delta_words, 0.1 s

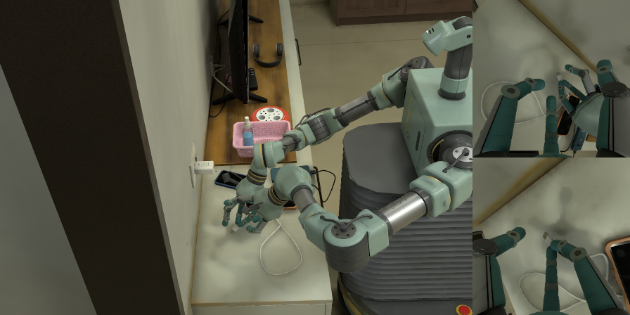R -72 1233 1198, -39 88 -27, 73 47 50, 29, tips 0 -54 147, 6 4 149, -6 4 149. L -34 1141 1106, -51 83 23, -74 -56 38, 68, tips 0 85 146, 18 -10 147, -18 -10 147. Base. Camera 1280, -4 63 77, 100 7 0

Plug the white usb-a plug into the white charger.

R right 7 up 5 away 2 cw 2 close 15i494499497m506499497 L right 0 open 1t500499500i500500500m500500500 B500500500
